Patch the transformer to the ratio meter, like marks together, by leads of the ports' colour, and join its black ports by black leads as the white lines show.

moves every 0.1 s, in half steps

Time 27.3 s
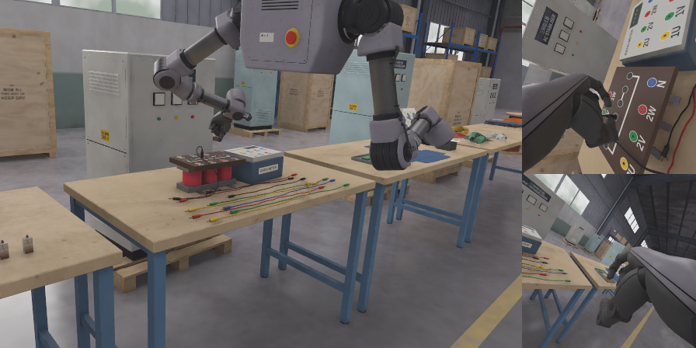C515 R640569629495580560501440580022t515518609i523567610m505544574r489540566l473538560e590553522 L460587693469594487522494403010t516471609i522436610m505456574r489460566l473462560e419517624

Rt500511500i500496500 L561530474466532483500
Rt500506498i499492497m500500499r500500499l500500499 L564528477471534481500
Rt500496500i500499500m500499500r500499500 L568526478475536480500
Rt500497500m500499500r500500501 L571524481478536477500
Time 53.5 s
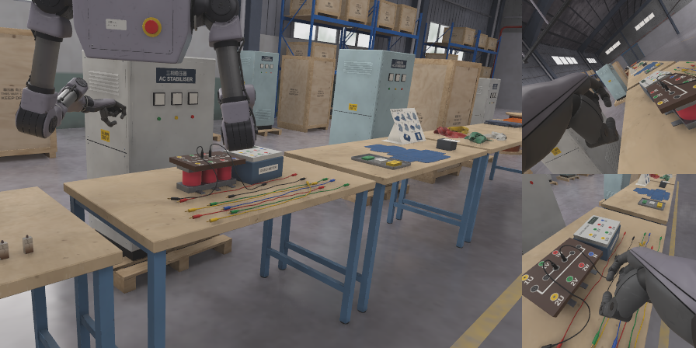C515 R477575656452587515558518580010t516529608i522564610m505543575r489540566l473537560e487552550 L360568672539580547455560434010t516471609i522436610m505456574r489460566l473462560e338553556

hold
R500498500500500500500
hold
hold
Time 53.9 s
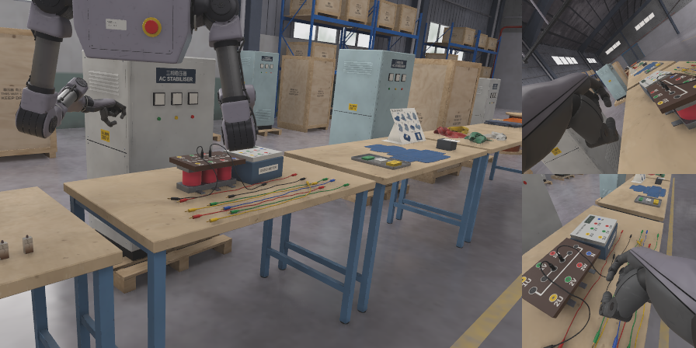C515 R478576656452586516561520577010t516529608i522564610m505543575r489540566l473537560e488552549 L360568673539580547455560434010t516471609i522436610m505456574r489460566l473462560e338553556

B497500508
B491500521
B484500536
R500502497 B478500549
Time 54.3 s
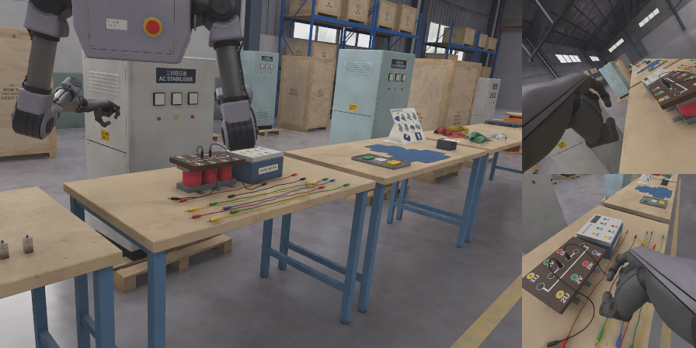C515 R472576656451586513556520581010t516529608i522564610m505543575r489540566l473537560e488552550 L353568666536580549459560432010t516471609i522436610m505456574r489460566l473462560e339553548

B474500560
B471500568
B469500572
B469500571
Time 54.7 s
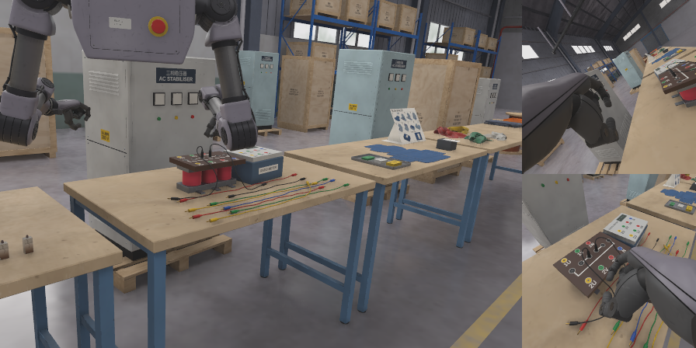C515 R452576653449586503539520590010t516529608i522564610m505543575r489540566l473537560e488552552 L333568639526580555473560425010t516471609i522436610m505456574r489460566l473462560e342553521

B470499569
B472499565
B476500556
B481500543
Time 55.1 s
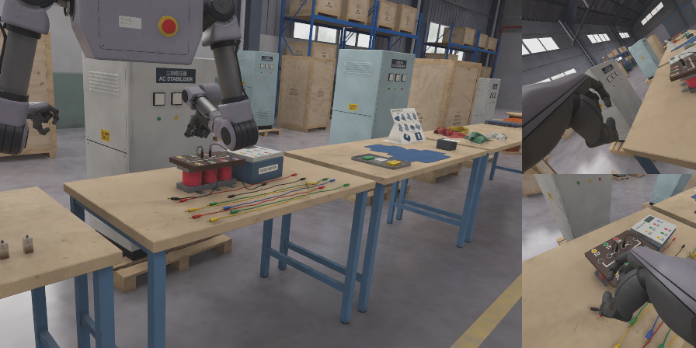C515 R433576645450586493521520596010t516529608i522564610m505543575r489540566l473537560e488552554 L319568609515580559488560421010t516471609i522436610m505456574r489460566l473462560e351553495

B487500531
B493500516
hold
hold
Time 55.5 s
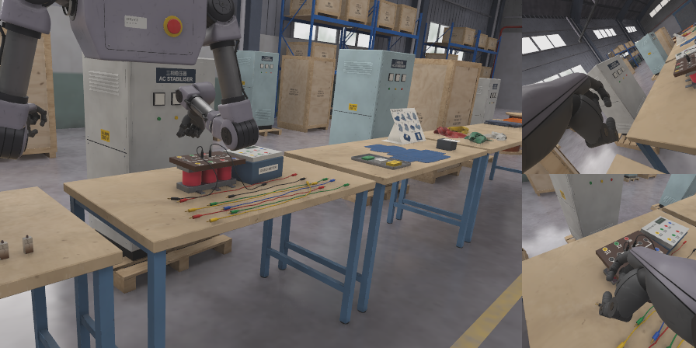C515 R428576643450586490515520597010t516529608i522564610m505543575r489540566l473537560e488552555 L316568600511579560493561421010t516471609i522436610m505456574r489460566l473462560e354553488

hold
hold
R500504500
R500520500
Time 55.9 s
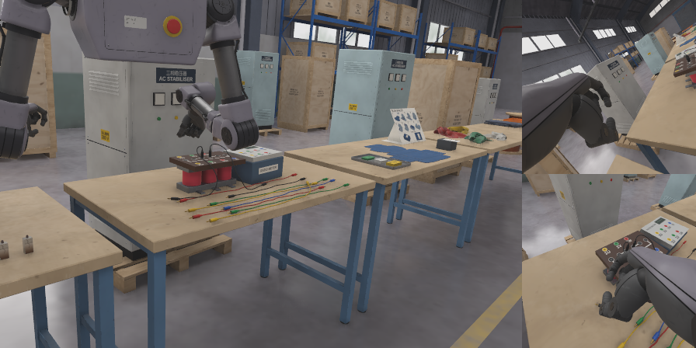C515 R428576643450586491516520597010t516529608i522564610m505543575r489540566l473537560e488552555 L316568601511580560492560421010t516471609i522436610m505456574r489460566l473462560e354553488

R500538500
R501560499
R501574499500502500500
R501586499
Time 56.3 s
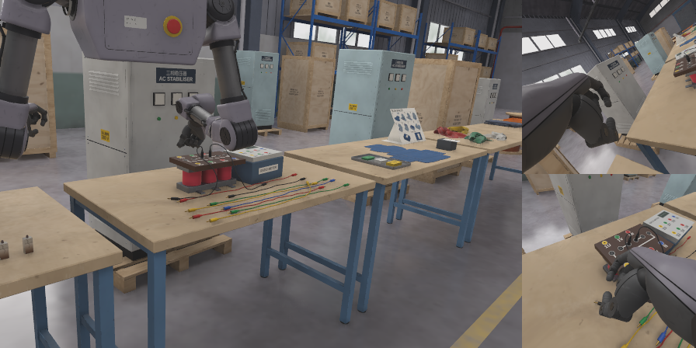C515 R428588643450586491516520597010t516529608i522564610m505543575r489540566l473537560e487552551 L316568601511580560492560421010t516471609i522436610m505456574r489460566l473462560e354553488

R500596500
R501598501
R501600501
R500600500
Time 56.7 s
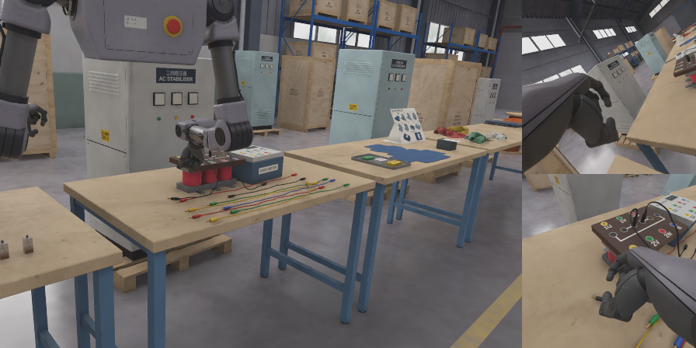C515 R428607643450586490516520597010t516529608i522564610m505543575r489540566l473537560e483553550 L316568600511580560492560421010t516471609i522436610m505456574r489460566l473462560e354553488

R500594500500500500500
R500582500
R501572499
R501554499
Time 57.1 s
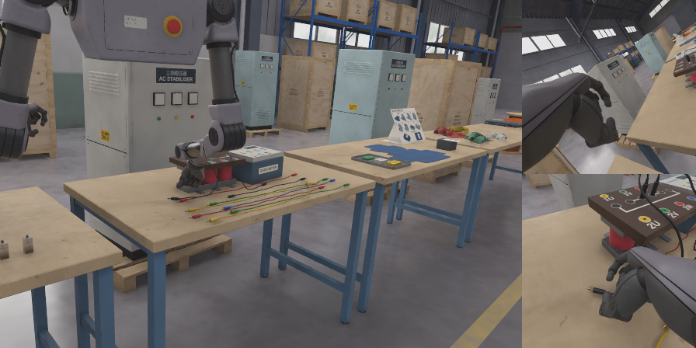C515 R428628643450586490516520597010t516529608i522564610m505543575r489540566l473537560e479554553 L316568600511580560492560421010t516471609i522436610m505456574r489460566l473462560e354553488

R500538500
R501518501
R500506500
hold
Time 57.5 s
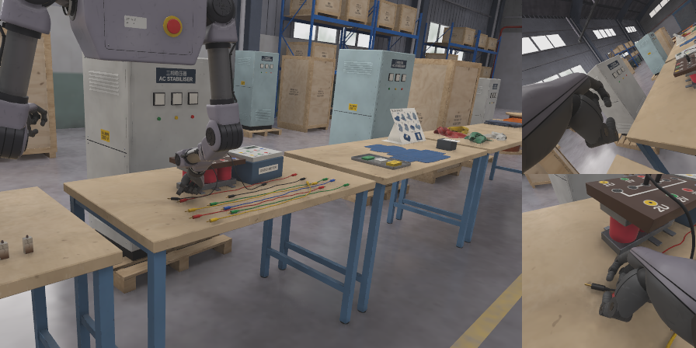C515 R428633643450586490516520597010t516529608i522564610m505543575r489540566l473537560e477554555 L316568601511580560492560421010t516471609i522436610m505456574r489460566l473462560e354553488

hold
R491506506503504494500
R486514508506508486500
R482518507509510483500
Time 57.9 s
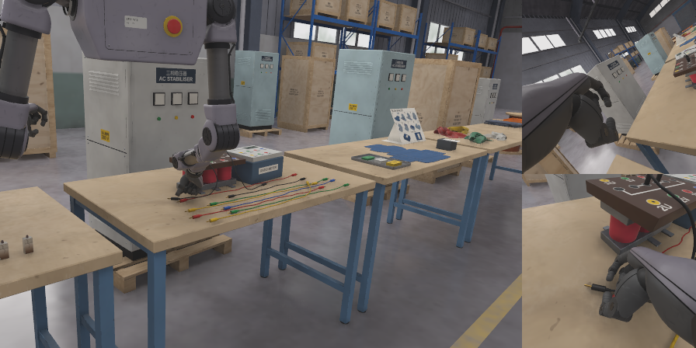C515 R427635644454589494520517597010t516529608i522564610m505543575r489540566l473537560e473555555 L316568601511580560492560421010t516471609i522436610m505456574r489460566l473462560e354553488

R487518504507510485500
R493522501504508490500
R496522501
R500516500501500499500
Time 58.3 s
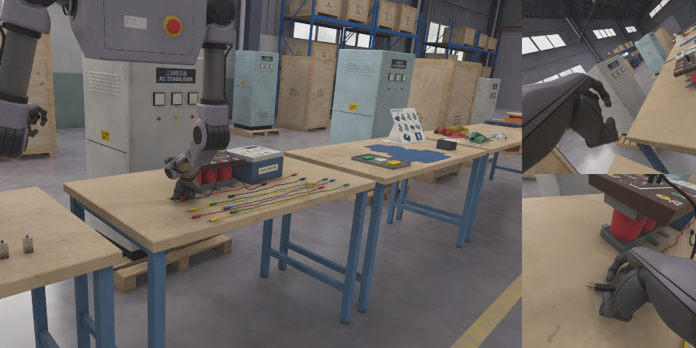C515 R425639645460592499526512596010t516529608i522564610m505543575r489540566l473537560e467555556 L316568600511580560492560421010t516471609i522436610m505456574r489460566l473462560e354553488

hold
Rr500500501
hold
hold
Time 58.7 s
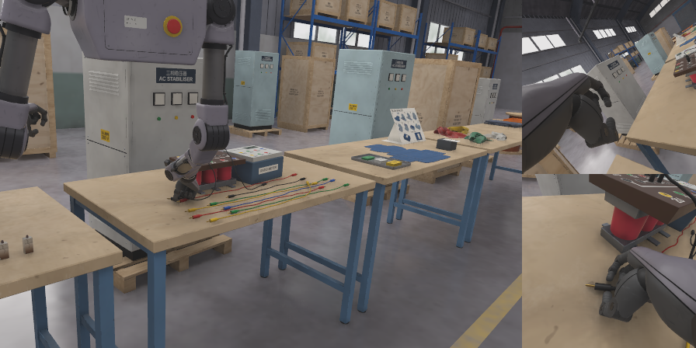C515 R425640645461592500525511596010t516529608i522564610m505543574r489540565l473537560e467555556 L316568601511580560492560421010t516471609i522436610m505456574r489460566l473462560e354553488

R499502499m500501500r500500501
R496502499
Rr500500501
hold
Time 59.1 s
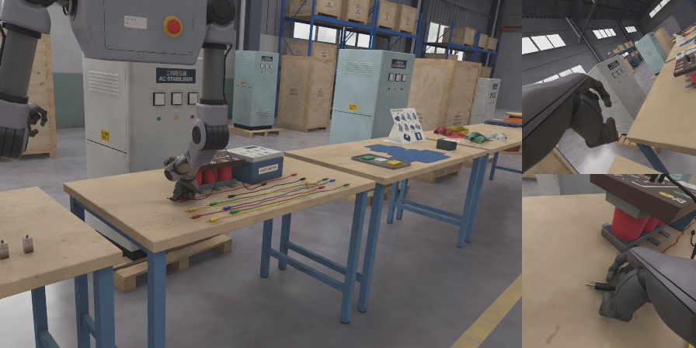C515 R425640645461592500525511596010t516529608i522564610m505544574r489540566l473537560e467555556 L316568601511580560492560421010t516471609i522436610m505456574r489460566l473462560e354553488

hold
hold
Rt500503500i500496500m500499500
Rt500505500i500495500
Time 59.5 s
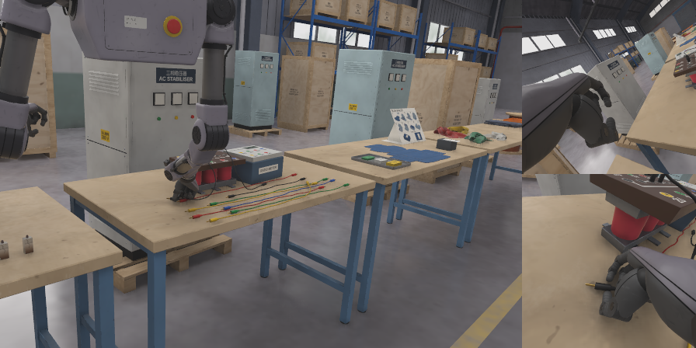C515 R425640645461592499525511596008t516530608i522562610m505544574r489540566l473537560e467555556 L316568601511580560492560421010t516471609i522436610m505456574r489460566l473462560e354553488

Ri500495500
Ri500495500
Rt500502500i500495500
Rt500502500i500495500
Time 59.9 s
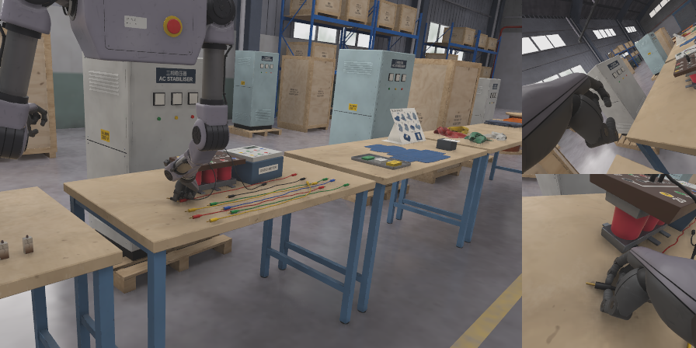C515 R425640645461592499525511596002t516533609i522556610m505543574r489540566l473537560e467555556 L316568601511580560492560421010t516471609i522436610m505456574r489460566l473462560e354553488

Rt500504498i499495497m500500499r500500499l500500499
Rt501510495i499490494m500500497r500500497l500500497
Rt502515492i499486490
Rt501510495i499490494m500500497r500500497l500500497
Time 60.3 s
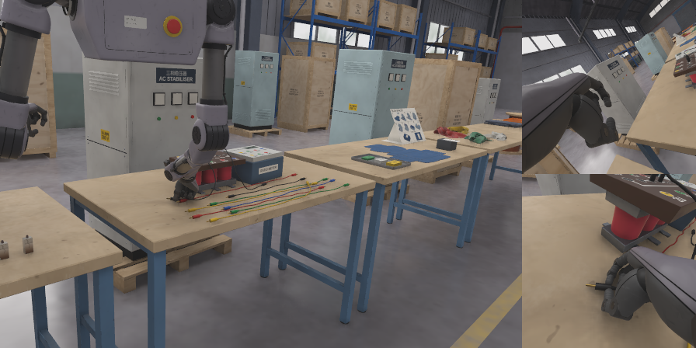C515 R425640645461592499525511596000t515535608i522555609m505543572r489540564l473537557e467555556 L316568600511580560492560421010t516471609i522436610m505456574r489460566l473462560e354553488

Rt501506498i499494497m500500497r500500497l500500498
R500494500m500500497l500500498
R500486500m500500497r500500497l500500498
R500480500t502507497m500500497r500500497l500500498
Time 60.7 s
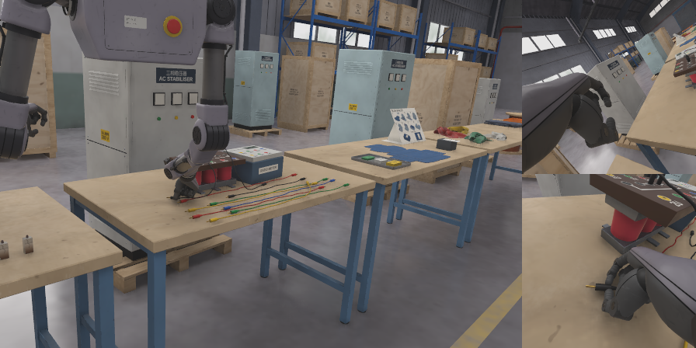C515 R425639645461592499526512596000t514534608i522555609m505543568r489540561l473537555e467555555 L316568600511580560492560421010t516471609i522436610m505456574r489460566l473462560e354553488

R499482501
R500490500m500500497r500501497l500501498
hold
hold
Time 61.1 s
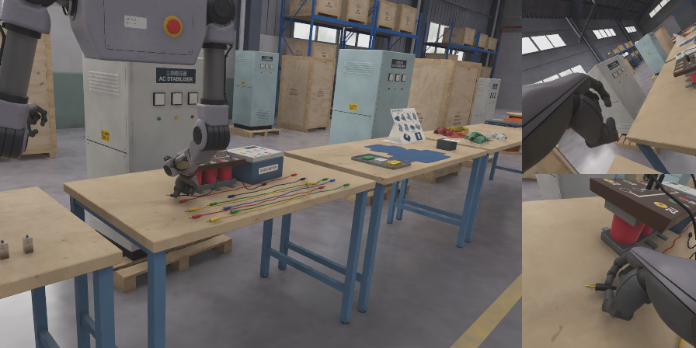C515 R425636645461592499525512596000t514534608i522555609m505543565r488541557l473538552e468555554 L316568600511580560492560421010t516471609i522436610m505456574r489460566l473462560e354553488

R500500500i499493496m500501498r500501499l500501499
hold
hold
hold
R500496500m500501500r500501499l500501499
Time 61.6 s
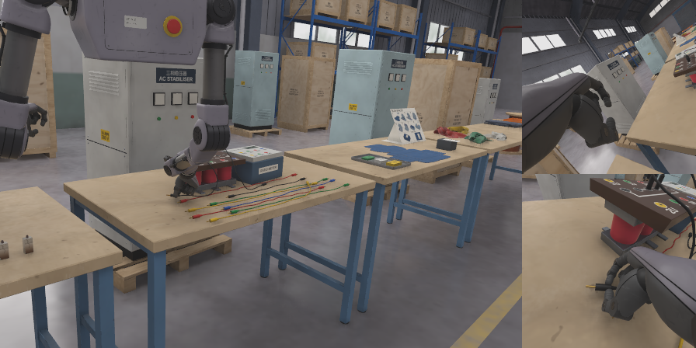C515 R425636645461592499525511596000t514534608i522555609m505544563r488542556l472539552e468555554 L316568600511580560492560421010t516471609i522436610m505456574r489460566l473462560e354553488

R500480500
R501460501
R500440506
R500428508500500497500
